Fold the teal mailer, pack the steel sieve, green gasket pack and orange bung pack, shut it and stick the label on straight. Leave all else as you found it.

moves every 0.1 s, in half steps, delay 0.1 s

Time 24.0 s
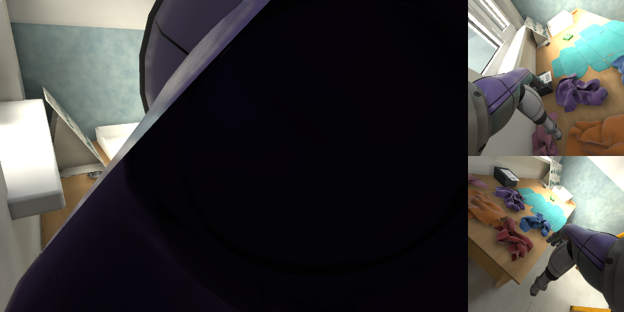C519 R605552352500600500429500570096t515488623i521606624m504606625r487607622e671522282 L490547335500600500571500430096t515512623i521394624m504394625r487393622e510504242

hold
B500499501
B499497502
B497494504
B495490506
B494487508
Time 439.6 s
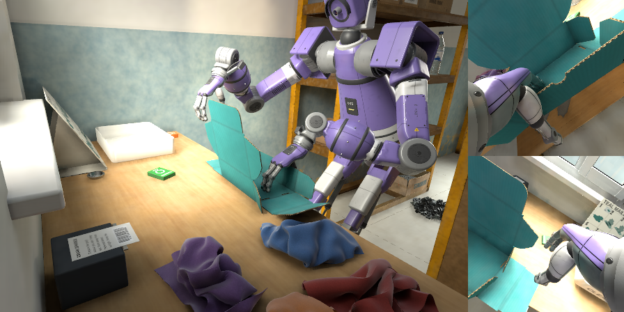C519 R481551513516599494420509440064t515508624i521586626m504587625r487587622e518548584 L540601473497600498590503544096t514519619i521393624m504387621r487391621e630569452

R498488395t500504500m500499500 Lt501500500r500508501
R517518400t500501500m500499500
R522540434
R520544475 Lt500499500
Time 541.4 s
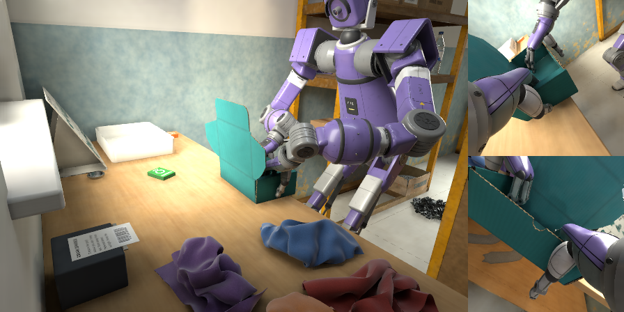C519 R523604494483598490420480444096t515484621i521610622m504610623r487611619e544570588 L533599453498600502550503413005t516462622i522443624m504442624r488441620e616546431

L498512502498500498500
L498512502
hold
hold
Rm501483504
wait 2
R503502504504498489500 Lt502482493i498510496m501505498
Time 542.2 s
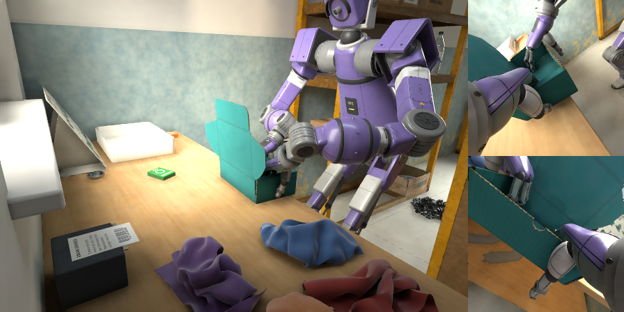C519 R523604494483598490420481444096t515484621i521610622m504611623r487611619e545570588 L533599453499600501550502413004t516462622i522443624m504442624r488442620e615546431

R502478502502496490500t500504502i500498502m501487504r500497502 Lt501486495i498508497m501504498r500501500
R504450499499494496500t500505502i500496502m500494501r500495502e481488497 L498512502t501489497i498507498m501503499
R507428495493492507500t500507502i500493503m499502499r500493502e480488499 Lt500491498i499506498m500502499
R517418489486488516500t500506502m499499498r500494501e486492502 Lt500492498i500505498
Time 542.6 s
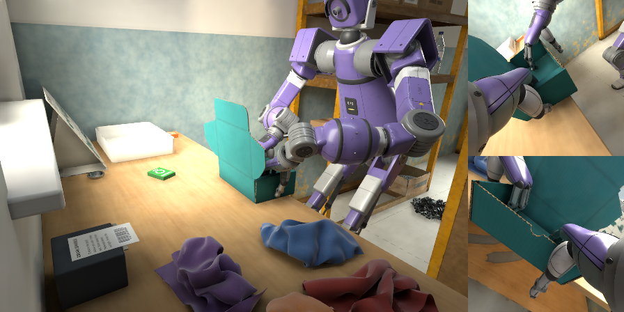C519 R524596494485598489421481442096t515487623i521607623m505600626r487607621e542568589 L533599453499600501550502413004t516462623i520443624m505442624r488442620e615546431

R524422484481484523500t500506501i500494501m499494499r500494500e495496505 Lt500493498
R529444477479482523500t500507501i500493501m500495500r500490500e501498508 Li500504499m500501500r500500501
R532472473481480521500t500508500i500492500m500493500r500489500 Lt500494498i500503499
R541486463479476521500t500511500i500489500r500488500
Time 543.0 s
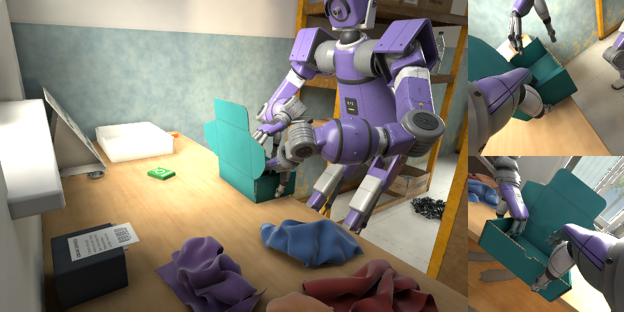C519 R529582490472592473433461437086t515496625i521598626m504596625r487597622e542568590 L533599453499600501550502413005t516462623i521442624m504442624r488442621e615546431

R546494457479474519500t500510500i500489500m500493500r500489500 Lr500502499
R549496452478472515500t500511500i500488500m500490500r500490500
R551498448478472515500t500501500i500499500m500498500r500497500e509506493 Lt500495498
R552504442480474513500t500506500i500498500m500498500r500497500e509508482 Lr500501500
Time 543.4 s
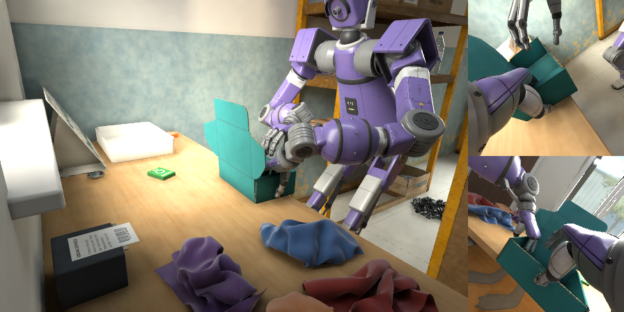C519 R539580480467582453453442433062t515509625i521584626m504586625r487583622e545570590 L533599453499600501550502413005t516463623i521443624m504442624r487442621e615546431

R549508440481476511500t500502500i500496500m500496500r500496500e514512474
R538518446487480506500t500508500i500495500m500492500r500495500e516512473 Lt500494499
R528528455490486503500t500503500i500495500m500495500r500495500e516512475
R512534474t500503500i500495500m500495500e514508488
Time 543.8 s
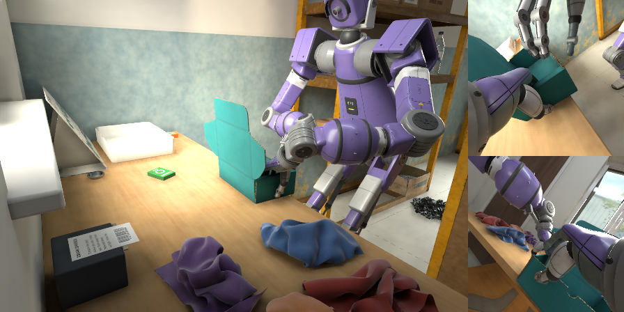C519 R548582467470573439468432434053t515513625i521581626m504581625r488579622e548572584 L533599453499600501550502413006t516463623i521443624m504442624r487442621e615546432

R503534491498498500500t500500499i500499500m500499500
R500528498t500505500i500498500m500498500
R498522500t500501500m500499500
R498516500t500502500i500498500m500497500r500496500
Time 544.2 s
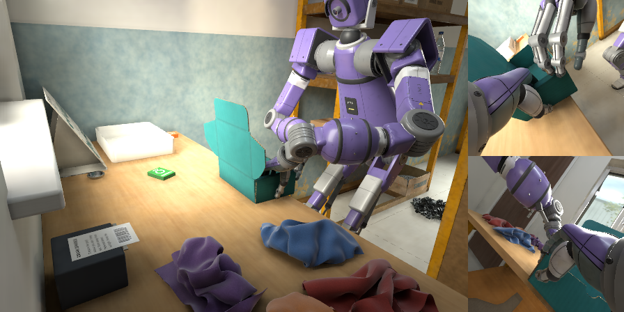C519 R550588465470571437470430435049t515516624i521578626m504583625r488577622e550573584 L533599453499600501550502413006t516463623i521443624m504442624r487442621e615546432

R496512503t500505499i500496499m500495499
Rr500497500
hold
R496508501
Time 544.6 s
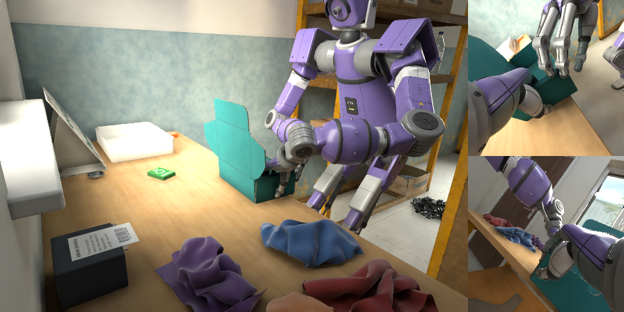C519 R550589465470571436470430435043t515522624i521574625m505585625r488573622e551574584 L533599453499600501550502413006t516463623i521443624m504442624r487442621e615546432

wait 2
R494514503504500497500
R495518505507500495500
R493518505507502495500m499492500
R493518505t500501500m499490500
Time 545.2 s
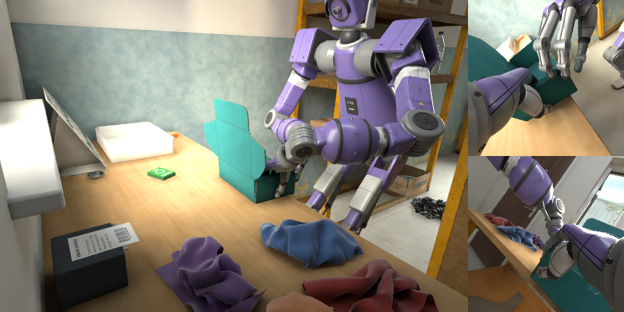C519 R550589465472572437470431434044t515522624i521574625m505588625r488573622e550573585 L533599453498600501550502413006t516463623i521443624m504442624r487442621e615546432

R492518503506502497500 Lt501493498r500502499
R492516503
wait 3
Lt500495499i499502500
Lt500497499i500501500m500501500r501501500
Lt500498499
Li500501500m500500501
Lt500499500
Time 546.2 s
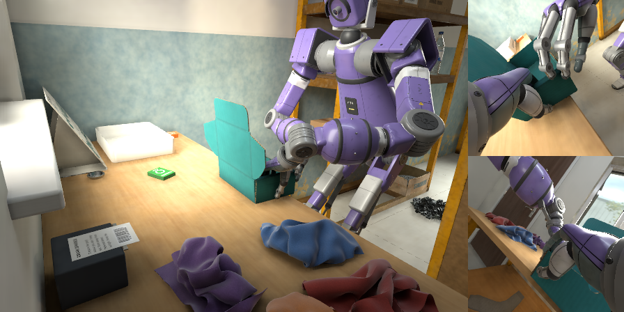C519 R550590465472573437470431434044t515522624i521574625m505589625r488573622e550573585 L533600453498600501550502413007t515464623i521442625m504441625r488442621e615546432

Li499500500
Lm500501499
Li500501500
R494512503 Lr499500500
R494494503509504495500
R494478503511504494500
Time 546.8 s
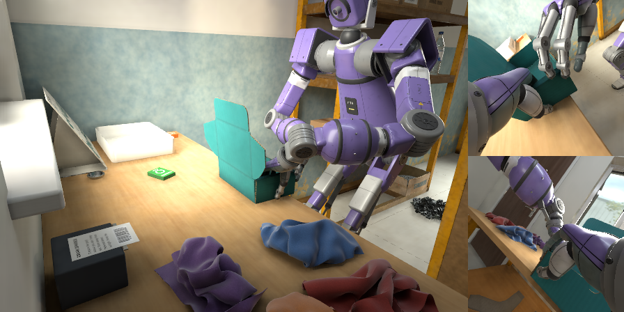C519 R550589466472574439469433433043t515522624i521574625m505587625r488573622e549573584 L533600453499600501550502413007t515464624i520442625m504442625r487442621e615546432

R494476503511500494500 Lr500501500
R497484507509496495500t500495501i500503501m499493500r500504500
R495492507507494495500
R495498507506494497500
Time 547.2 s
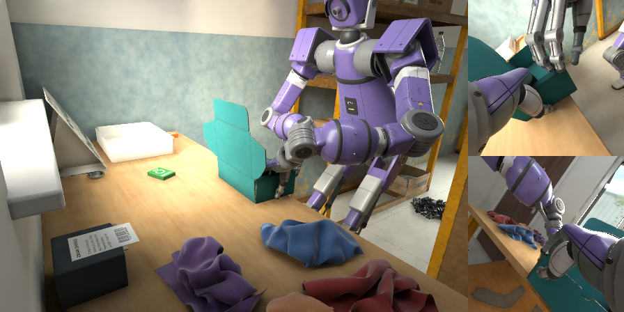C519 R549585467476579443469438428043t515519624i521576625m504577625r488576622e545571583 L533600453499600502550502413007t516464624i520442625m504442625r487442621e615546432

R495512505504494499500
R498522502e495496507
R498530502502500498500m500499500e501500504
R498532500m500497500
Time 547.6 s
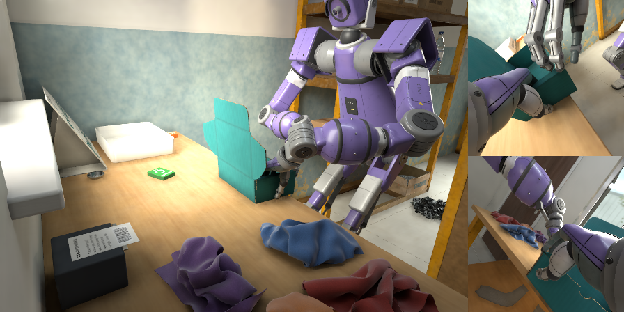C519 R549586468477578442471438427047t515518624i521577626m504581625r488577622e543570585 L533600453499600501550502413007t515464624i520442625m504442625r487442621e615546432

R496530501m500494501
Rm500491501
Ri499497500m500490501
Rm501489501
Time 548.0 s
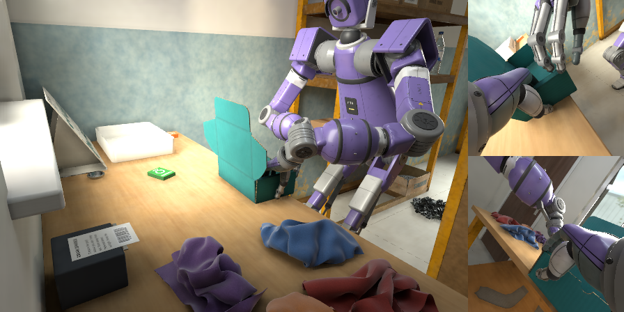C519 R549587468477578441471437428049t515517625i521579626m504583625r488577622e544570585 L533600453499600501550502413007t515464624i520442625m504442625r487442621e615546432

Ri499496500m501488501
Ri499496499m501487500
Rm500486500
Ri500496499m500485499
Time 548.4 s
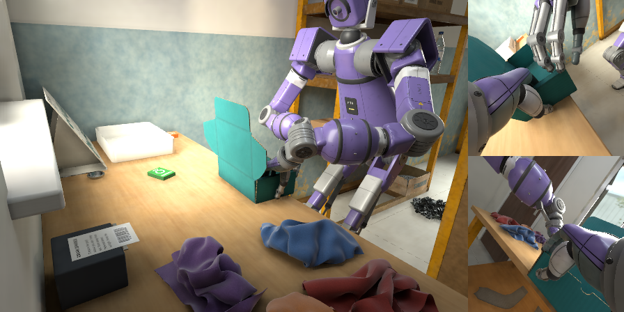C519 R549587468477577441471437428047t515517625i521578625m504581625r488577622e544570585 L533600453499600501550502413007t515464624i520442625m504442625r487442621e615546432

R496522499 Lt501495499i500502500r501501499
R496500501510502497500m501485499 L502504498t502486496i500507498m500504499r501503499
R496476503511502494500i500497500m501484499 L500500500t503476490i500513495m500507497r501504499
R495462507513504494500i500499500 L494500499t503473487i500516493m500508496r500504498
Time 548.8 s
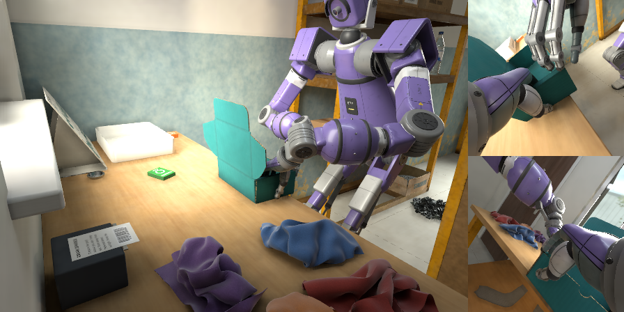C519 R549585468477580444470440426039t515517625i521574625m504569625r488577622e542569584 L533600453499600502550502413004t516462624i521443625m504442625r488443621e615546432

R494454513511506494500t500499500i500503501m500505500r500501500 L485498496i499516493m500509496r500504498
R490464526515508492500m500511501e472484490 L466500487498498500500t503474488r500504498
R480470540521514489500m500511501e471482494 L446500476
R469476551526518486500i500501500e475482498 L439500471500498500500
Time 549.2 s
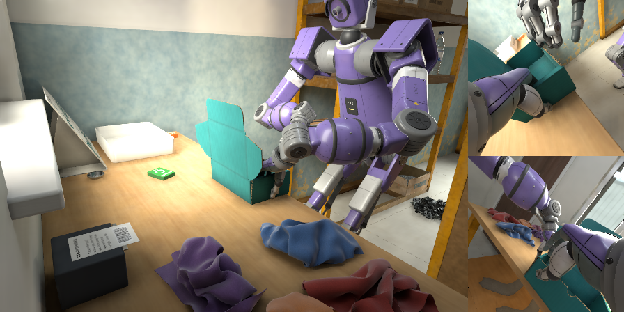C519 R546577474479587455461450422045t515517625i521577626m504575625r488578622e537566582 L526600450499600501550501414003t516462623i520443625m503444624r488444620e608545433

R465478560528522484500t500499500i500501500m500503500r500501500e476480502 L447500474t502477490i500514495m501507498r500502500
R457482565528522484500e475478508 L472500486t501484494i500510497m501505499r500501500
R452486568526522486500t500498500i500501500m500502500r500501500e474478516 L491500495t500489497i500507498m501503499r501500500
R449488564521520489500r500501500e476476526 Lt500496499i500502499m500501499r500500499
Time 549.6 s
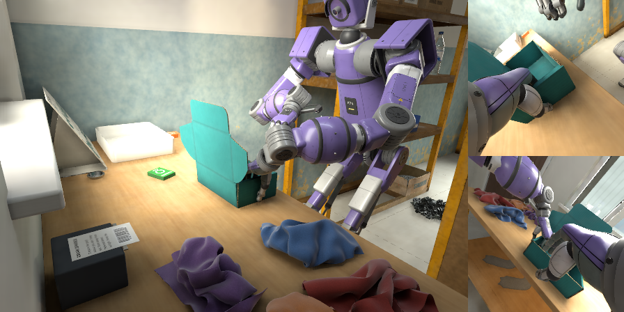C519 R537573488484596476445471422048t515516625i521578626m504578626r487579622e531562584 L519599447499600501551502414004t516462624i520442625m504443625r488444621e600543436

R444490559515518490500t500498500i500502500m500502500r500502500e477472538 Lt500499499i500501499m499500499
R440490558511514492500t500498500r500502500e479468548 L500498500t500500499i500500499m499500499r500499500
R442492555507512493500t500498500i500502500m500502500r500502500e482468553 L500490500500498500500t500500499i500499499m500499499
R440492558507512493500t500498500i500502500r500502500e484464557 L498458500498496498500t500501500i500498500m500498500r500497500
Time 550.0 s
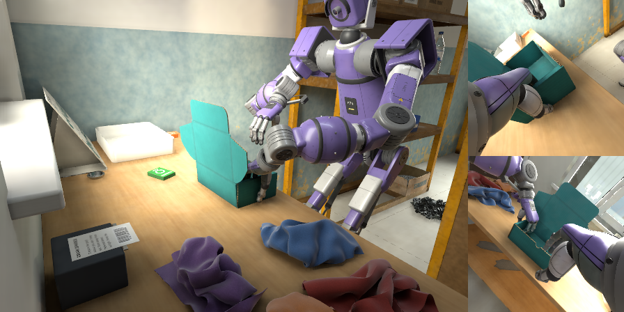C519 R525571501488598486435481426052t515513625i521580626m504581626r487581622e527555594 L519599447499600501551501414007t516464624i520441625m503442624r488443620e600543436

R438492560507512495500t500498500i500502500m500502500r500502500e487458563 L498422502497494496500t500505500i500495500m500494500r500494500
R435492563505512495500t500498500i500502500r500502500 L496402503498490498500t499510501i500492501m500492501r500492501
R433494565505512495500t500498500i500502500m500502500r500502500 L500404502500484500500t499505500i500496500m500496500r500496501
R431496565505510495500t500497500i500503500m500502500r500502500 L504426501500480500500t499506500i501495500m501496500r500494501
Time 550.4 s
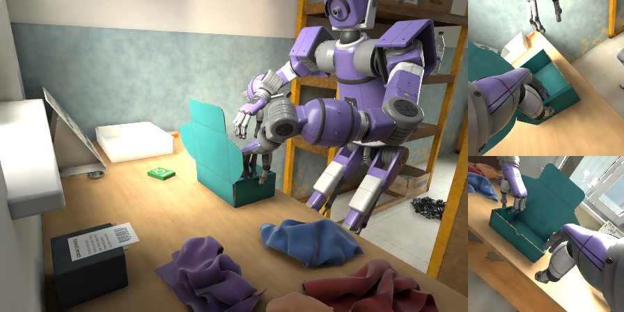C519 R511570514491599491428487432056t515511625i521582626m504582626r487583622e525545608 L518580447500600499558500419022t515471624i520434625m503435625r488436621e602537431

R431496563505510495500m500502500r500502500 L510454502502478500500t500502500i501498500m501498500
R427496566505510495500t500497500i500502500m500503500r500502500 L518468501502474502500t500504500i501497500m500496500r500495500
R425494568503510495500i500502500m500503500r500503500 L527474502503470504500t500503500i500498500m500496500r500497500e551494476
R426496570504508497500t500498500i500502500 L533478503505466503500t500503500i500498500r500497500
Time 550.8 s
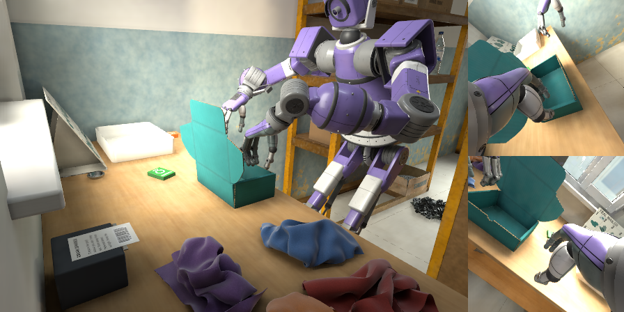C519 R496569529495600495423493437062t515508625i521585626m504586626r487586622e526534621 L522572447499600500573501431028t515475624i521431625m504431625r488431621e610535427

R422496571504508497500t500497500i500503500m500503500r500503500 L538480500505464503500t500503500i500497500m500497500r500497500
R418498571502506498500 L540484498505464503500
R418498571500506500500i500502500r500502500e511444533 L540488494505464503500t500503500i500497500m500498500r500498500
R432500559500504500500t500499500 L536490486503464504500
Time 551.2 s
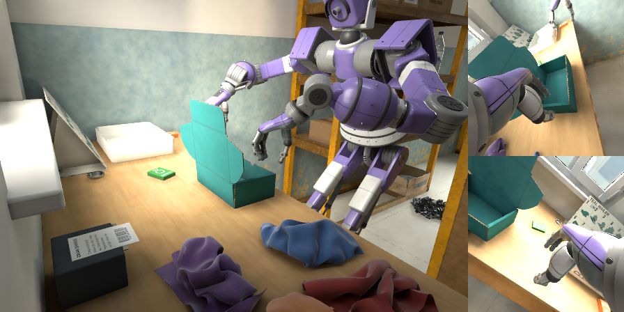C519 R479568544496600496420495440068t515506625i521588626m504588625r487589622e529522630 L530568447496600502588505453034t515478624i521428625m504428625r488428621e624534423

R450498544500504500500t500499500 L535492478503466504500t500502500i500498500m500498500r500498500
R473500524 L538494470502468502500
L541496461500468502500t500502500i500498500m500498500r500498500
L544496455500468502500
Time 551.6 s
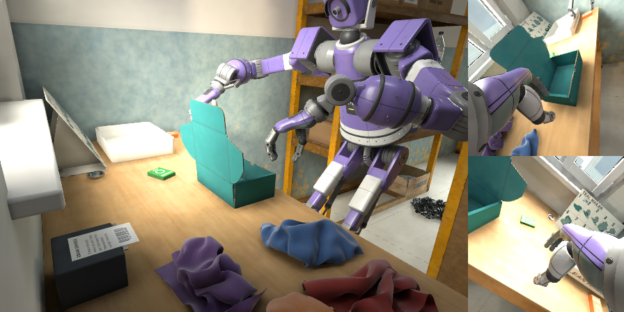C519 R472568550496600496419495442069t515505625i521588626m504588625r487589622e530519632 L538567441493600502597507477038t515480624i521426625m504426625r488426622e637531422

L550496444500466502500t500503500i500498500m500498500r500498500
L557498435500466502500
L562500428500466502500m500498500r500498500
R500500500 L565500421500466502500i500499500
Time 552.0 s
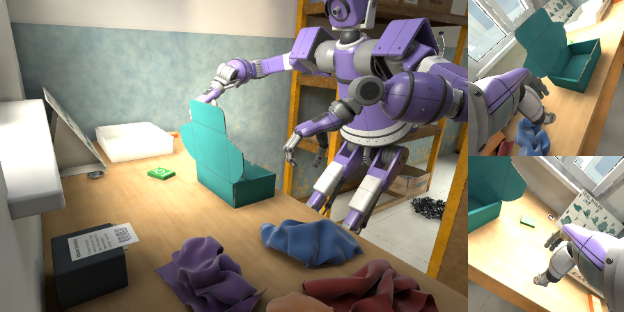C519 R472568550496600496419495442069t515505625i521588626m504588625r487589622e530519632 L550566427491600500600509502043t515482624i521424625m504424625r488424622e653523421

L559498424500470502500
L539498448500480500500
L513500482
L502502498
